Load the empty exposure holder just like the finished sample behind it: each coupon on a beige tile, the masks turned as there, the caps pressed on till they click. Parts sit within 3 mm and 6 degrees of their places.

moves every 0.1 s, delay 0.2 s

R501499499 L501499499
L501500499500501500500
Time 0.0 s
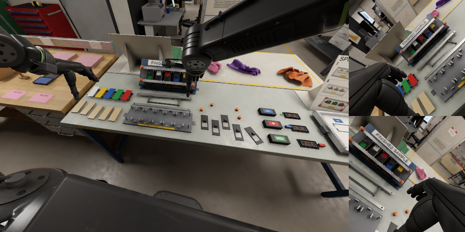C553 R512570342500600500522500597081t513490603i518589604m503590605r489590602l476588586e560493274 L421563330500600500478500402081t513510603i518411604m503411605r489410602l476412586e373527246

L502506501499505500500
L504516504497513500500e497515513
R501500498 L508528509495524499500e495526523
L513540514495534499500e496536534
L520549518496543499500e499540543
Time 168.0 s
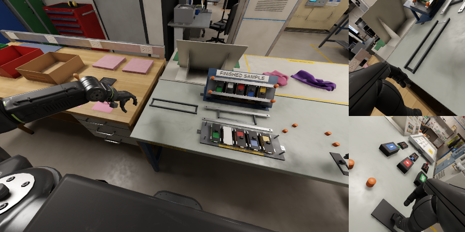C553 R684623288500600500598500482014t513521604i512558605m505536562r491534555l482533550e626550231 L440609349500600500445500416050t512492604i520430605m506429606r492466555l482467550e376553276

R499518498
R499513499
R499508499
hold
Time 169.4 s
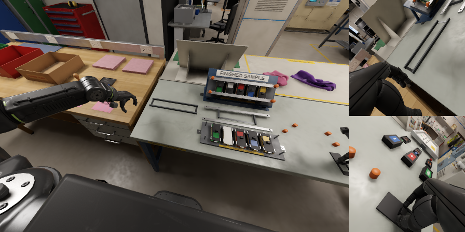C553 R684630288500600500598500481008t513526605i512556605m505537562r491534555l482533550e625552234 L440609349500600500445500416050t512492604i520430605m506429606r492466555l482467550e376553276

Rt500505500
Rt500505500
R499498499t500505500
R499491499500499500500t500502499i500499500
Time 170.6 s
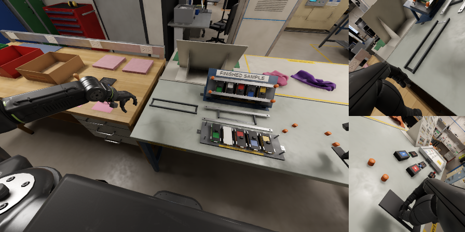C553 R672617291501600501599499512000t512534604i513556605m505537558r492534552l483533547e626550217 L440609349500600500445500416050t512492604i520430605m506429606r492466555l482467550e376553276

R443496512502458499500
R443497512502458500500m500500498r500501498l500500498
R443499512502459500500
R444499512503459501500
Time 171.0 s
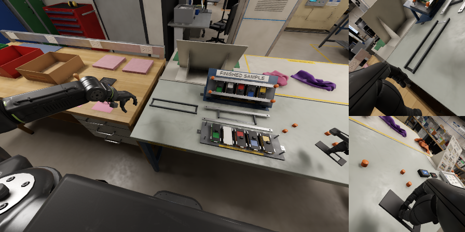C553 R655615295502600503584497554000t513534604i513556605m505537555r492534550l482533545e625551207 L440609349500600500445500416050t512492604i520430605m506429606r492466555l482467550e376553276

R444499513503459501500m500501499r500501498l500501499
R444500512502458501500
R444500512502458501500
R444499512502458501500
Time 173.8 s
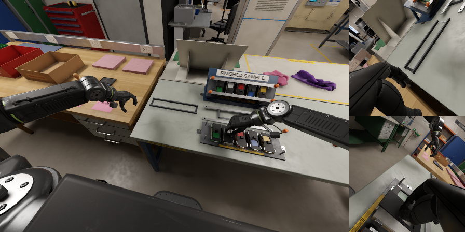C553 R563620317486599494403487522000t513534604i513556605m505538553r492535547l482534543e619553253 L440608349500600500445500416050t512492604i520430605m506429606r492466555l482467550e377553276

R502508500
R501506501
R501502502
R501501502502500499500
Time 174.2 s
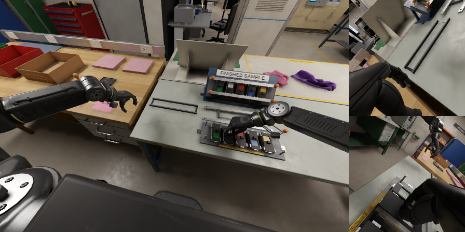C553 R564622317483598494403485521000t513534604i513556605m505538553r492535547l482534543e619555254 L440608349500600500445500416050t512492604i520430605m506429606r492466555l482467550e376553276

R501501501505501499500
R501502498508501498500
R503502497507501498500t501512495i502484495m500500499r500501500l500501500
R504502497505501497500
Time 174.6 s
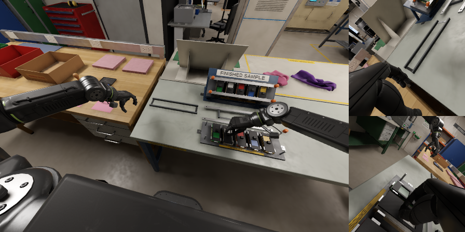C553 R565623318484599496403485521000t514535604i513556605m505538553r492535547l482534543e619556253 L440608349500600500445500416050t512492604i520430605m506429606r492466555l482467550e377553276

R503502498501501494500
R501502499499500491500
R499502499498500490500
R498503499498500492500
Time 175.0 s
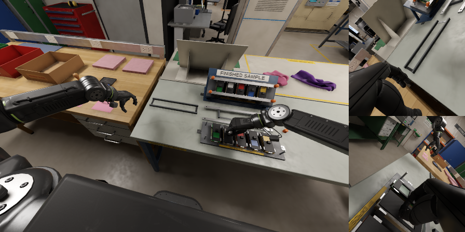C553 R566623318488599501403488521000t514535604i512556605m505538552r492536547l482535543e620555252 L440608349500600500445500416050t512492604i520430605m506429606r492466555l482467550e377553276

hold
R499504499499500497500
R500504498
Re499498502
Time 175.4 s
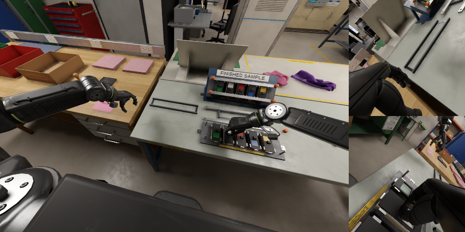C553 R565623318496600500402496521000t513533604i513555605m505538552r492536547l482535543e619553254 L441608349501600500445500416050t512492604i520430605m506429606r492466555l482467550e377553276

hold
hold
hold
R500499499
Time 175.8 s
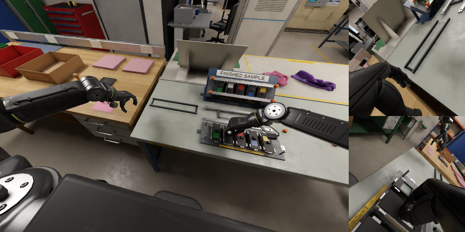C553 R565624318496600500402496521000t513533604i513554605m505538552r492536547l482535543e619553254 L440609349500600500445500416050t512492604i520430605m506429606r492466555l482467550e377553276

R500495499500500500500
R499492499498499502500t500515494i502487496
R499491498496499505500
R498492498494499506500
R498494498494500507500
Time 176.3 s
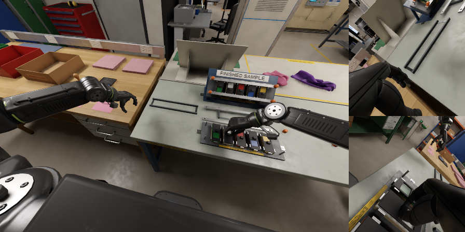C553 R565622318495600499402496521000t513533604i513555605m505538552r492536547l482535543e619552254 L440609349500600500445500416050t512492604i520430605m506429606r492466555l482467550e377553276

hold
R500498498498500503500
hold
hold
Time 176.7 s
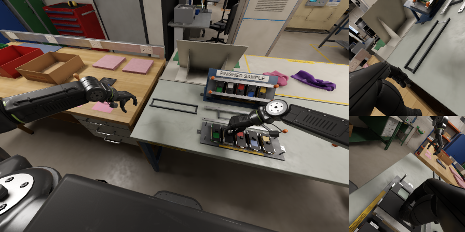C553 R564621317489599493403491521000t512533604i513555605m505538552r492536547l482535543e619554254 L440609349500600500445500416050t512492604i520430605m506429606r492466555l482467550e377553276

R500499499
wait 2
R500500499501503500500
R500500499501505500500t502514495
R501504498
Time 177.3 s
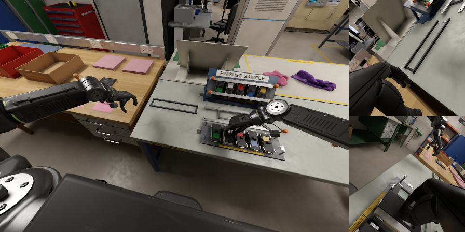C553 R564621317488599493403490521000t512533604i513555605m505538552r492536547l482535543e619554254 L440609349500600500445500416050t512492604i520430605m506429606r492466555l482467550e377553276

R501508498501503500500
R500509499
R500506501
R500503502
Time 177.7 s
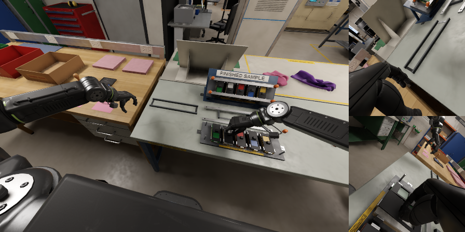C553 R564622317488599494404490525000t512533604i513555605m505538552r492536547l482535543e619554253 L440609349500600500445500416050t512492604i520430605m506429606r492466555l482467550e377553276

R501501503502500500500
R501502501505500499500e501499498
R501502499508501498500
R503502497508501498500
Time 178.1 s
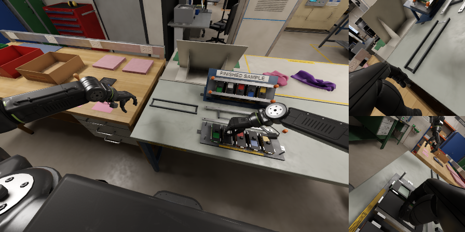C553 R564624318488599495404490525000t513533604i513555605m505538552r492536547l482535543e619555254 L440609349500600500445500416050t512492604i520430605m506429606r492466555l482467550e377553276

R504502497505501498500
R504502498501500494500
R501503499499500491500
R499503499498500490500
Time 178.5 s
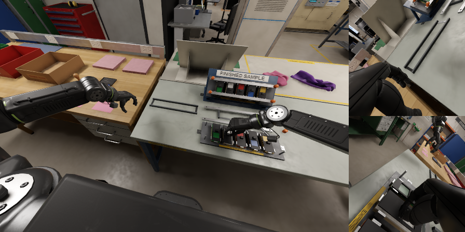C553 R565624318490600503404490525000t513534604i512556605m505538552r492536547l482535543e620554252 L440609349501600500445500416050t512492604i520430605m506429606r492466555l482467550e377553276

R498504499498500491500
hold
hold
hold
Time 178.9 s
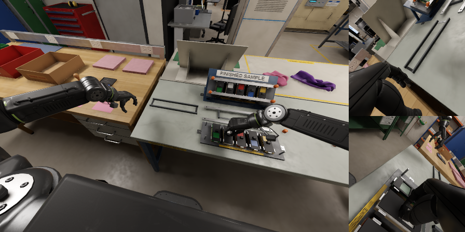C553 R565624318499600501403499525000t513533605i513555605m505538552r492536547l482535543e620552254 L441609350501600500445500416050t512492604i520430605m506429606r492466555l482467550e377553277

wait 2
R501499499
R500495499500500500500e500495501
R500492499498500503500
R499491498497500506500
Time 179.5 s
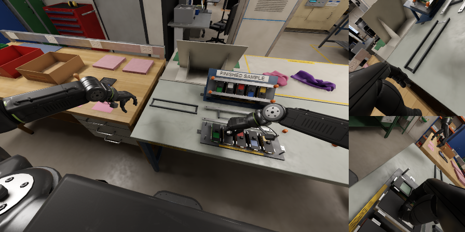C553 R565624318501600501403501525001t513533605i513554604m505538552r492536547l482535543e619551254 L440609350500600500445500416050t512492604i520430605m506429606r492466555l482467550e377553277

R499492497496500508500
R499494497496500508500
hold
hold
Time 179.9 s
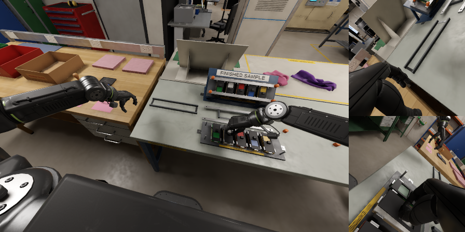C553 R564621318495600497403496525000t513533605i513555605m505538552r492536547l482535543e619551253 L440608349500600500445500416050t512492604i520430605m506429606r492466555l482467550e377553276

hold
R500499499
hold
hold
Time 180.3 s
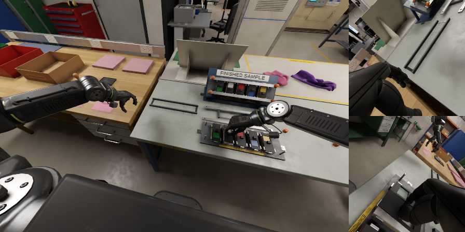C553 R564620317492600495404493525000t513533605i513555605m505538552r492536547l482535543e619551253 L440608349500600500445500416050t512492604i520430605m506429606r492466555l482467550e377553276

R501500499497498501500
R501501500495495501500
R501505500
R500508500497497500500
R500508499
R500505500
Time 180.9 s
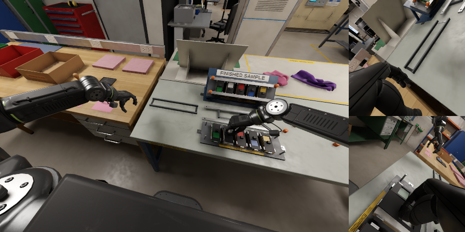C553 R564621317491599491403493522000t513533605i513555605m505538552r492536547l482535543e618553256 L440608349500600500445500416050t512492604i520430605m506429606r492466555l482467550e377553276

R501503501
R501501503502500500500
R501502501505501499500
R501502499508501498500
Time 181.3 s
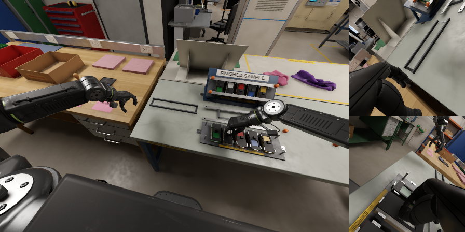C553 R564623318491599490402494521000t513533605i513555605m505538552r492536547l482535543e618553257 L440608349500600500445500416050t512492604i520430605m506429606r492466555l482467550e377553276

R503502497507501498500
R504501497505501498500
R504502498501501494500
R501503499499500491500e497490507
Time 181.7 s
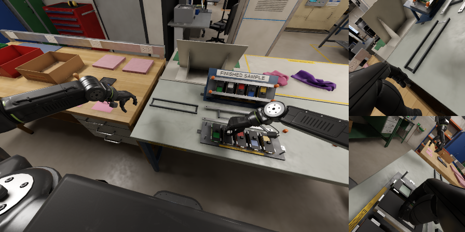C553 R565623318493600497403494522000t513534604i513555605m505538552r492536547l482535543e619553255 L440608349501600500445500416050t512492604i520430605m506429606r492466555l482467550e377553276

R499503499498500490500
R498504499498500491500
hold
hold
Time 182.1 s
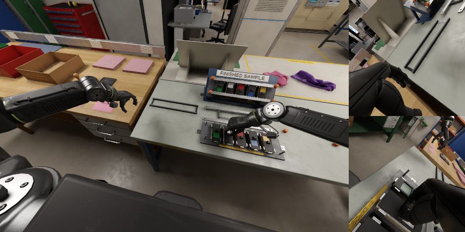C553 R565624318501600497402502522000t513533605i513555604m505538552r492536547l482535543e618551257 L441609350501600500445500416050t512492604i520430605m506429606r492466555l482467550e377553277

R501505498
hold
hold
R501504498t500508498i501494499
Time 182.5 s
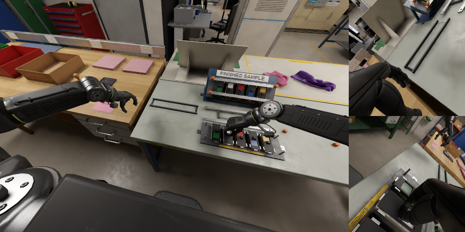C553 R565624318504600496403505522002t513531605i513553604m505538552r492536547l482535543e618550257 L441609349501600500445500416050t512492604i520430605m506429606r492466555l482467550e377553276

Rt500501500i500500501
Rt500499500i500501500
Rt500499499i500502500
Rt500498499i500504500
Rt500498500i500505501
Rt500491500i500509502m500499504r500498502l500499502
R501502498t500491500i500512503m500498506r500499503l501498503
R501497498i500514502m500498506r500499506l501498504
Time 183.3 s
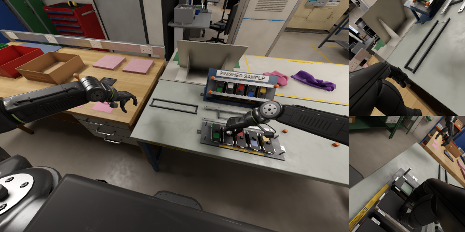C553 R565624318504600496403505522005t513528605i513554603m505538552r492536547l482535543e618550257 L440609349500600500445500416050t512492604i520430605m506429606r492466555l482467550e377553276

R500490498i499516502m500500505r500499505
R499482498501499502500t500499500i499515502m500501504r500500503
R499475498503499505500i499506501m500501503r500500502l500500501
R498474498504499507500i500495500l500500501
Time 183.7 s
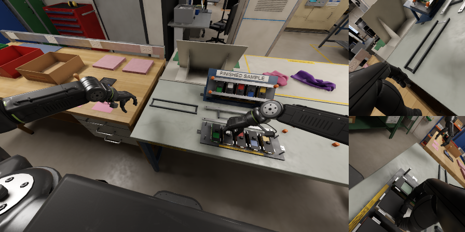C553 R565623318504600496403505522017t513520605i513565605m505536559r492534553l482533547e618550257 L440609349500600500445500416050t512492604i520430605m506429606r492466555l482467550e377553276

R498479498504500507500i500490500l500500501
R499487498503500505500i500490499r500499501l500500501
Ri500492500l500500502
R500497499
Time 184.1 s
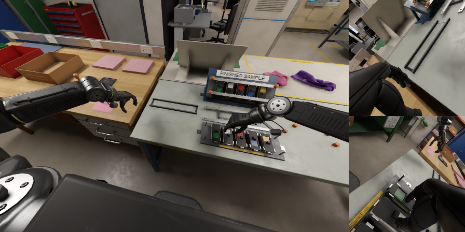C553 R564615318499600499402499521019t513520605i513566606m505537562r492534555l482533548e620549253 L440609349500600500445500416050t512492604i520430605m506429606r492466555l482467550e377553276

Ri500497500
hold
hold
R500507499499499502500e498501506
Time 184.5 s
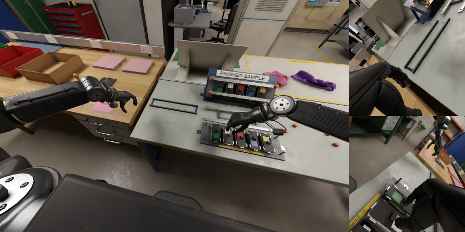C553 R564614318496600501402496521014t513520605i513558606m505537562r492533555l482533550e620549252 L440609349500600500445500416050t512492604i520430605m506429606r492466555l482467550e377553276

R500514500498499503500
R500520500
R500521500498500501500
R500518499
R500513499
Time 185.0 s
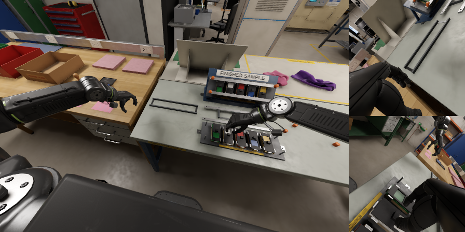C553 R564618318494600499402494521014t513520605i513558606m505537562r492533555l482533550e619550254 L440608349500600500445500416050t512492604i520430605m506429606r492466555l482467550e377553276

R500508499
hold
hold
hold
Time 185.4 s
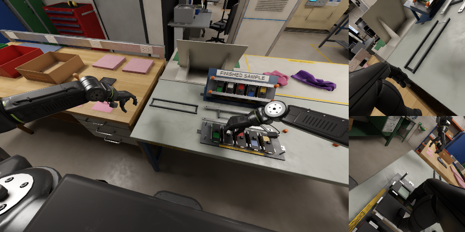C553 R564622318494600498402495521014t513520605i513558606m505537562r492533555l482533550e619552255 L440608349500600500445500416050t512492604i520430605m506429606r492466555l482467550e377553276

hold
R500500498t500506500i500494500
hold
Rt500506500i501493500
Rt500506500i501493500
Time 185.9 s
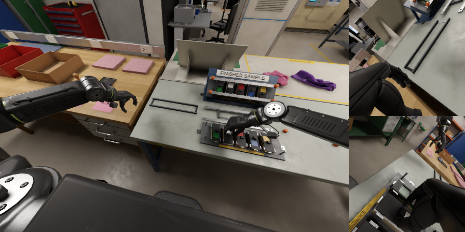C553 R564622318494600498402495521010t513523605i513555606m505537562r492533555l482533550e619552255 L440608349500600500445500416050t512492604i520430605m506429606r492466555l482467550e377553276

Rt500505500i501494500
Rt500503499i500496499
Rt500508497i501491496m500500499r500500499l500500499
Rt501514495i502486494m500500497r500500497l501500498
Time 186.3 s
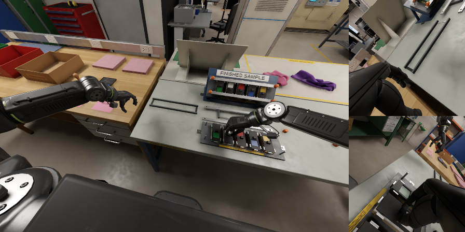C553 R564622318494600498402495521004t513527605i513550607m505537562r492533555l482533550e619552255 L440608349500600500445500416050t512492604i520430605m506429606r492466555l482467550e377553276

Rt502517494i503485494
R500498498i503485494m500500497l501500498
R500493498500500501500m500500497r500500498l501500498
R500489498499500502500r500500498
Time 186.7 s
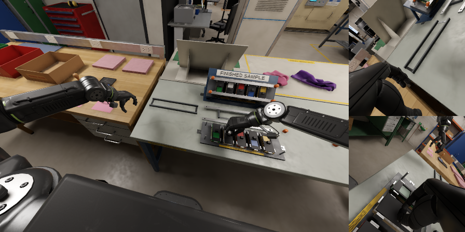C553 R564622318494600498402495521002t513528604i514549606m506537559r492533553l483533548e619552255 L440608349500600500445500416050t512492604i520430605m506429606r492466555l482467550e377553276

R500490498498501505500m500500497r500500498l500500498
R500494498497501508500
R500497499497501507500m500500498r500500498l500500498
R500499499m500500498r500500498
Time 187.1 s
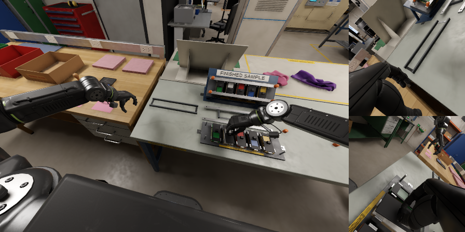C553 R563620317491600497403492521002t513528604i515549606m506537556r492533551l483533546e619551254 L440608349500600500445500416050t512492604i520430605m506429606r492466555l482467550e377553276

hold
hold
Rm500501499r499501499l500501499
hold
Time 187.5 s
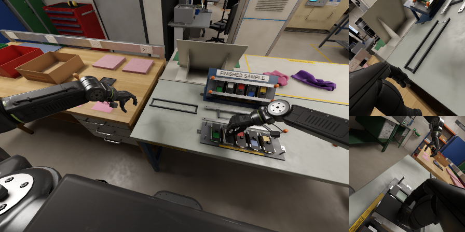C553 R563619317486599494403488522003t513528604i515549606m506537553r492534548l482533544e619553253 L440608349500600500445500416050t512492604i520430605m506429606r492466555l482467550e377553276

R500499499500501500500
R500499499499505501500
R500500500498509501500t503516495r500501499l500501499
R500505499498509501500
R500509499
R500508500
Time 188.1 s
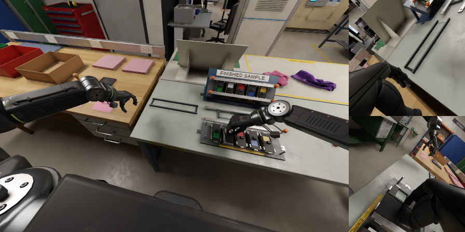C553 R563620318485599494405487528003t513528605i515549606m506538553r491534548l482534543e620553253 L440608349500600500445500416050t512492604i520430605m506429606r492466555l482467550e377553276

R500505501
R501502502
R501501502501500500500
R501502501505501499500
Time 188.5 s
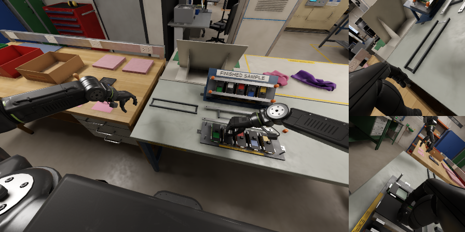C553 R563622318484599494406487531003t513528605i515549606m506538553r492535547l482535543e619554253 L440608349500600500445500416050t512492604i520430605m506429606r492466555l482467550e377553276

R501502499508501498500e503496494
R502502497508501498500
R504501497505501497500
R503502498501500494500
